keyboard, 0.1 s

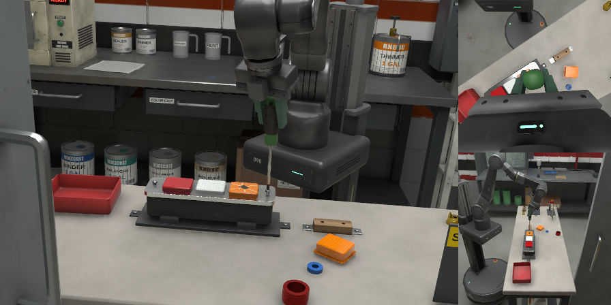R 100 309 1006, 21 92 34, 85 0 -53, 32. Base. Camera 546, 2 36 93, 100 -5 0

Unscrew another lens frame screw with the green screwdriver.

> a1 r4 x32
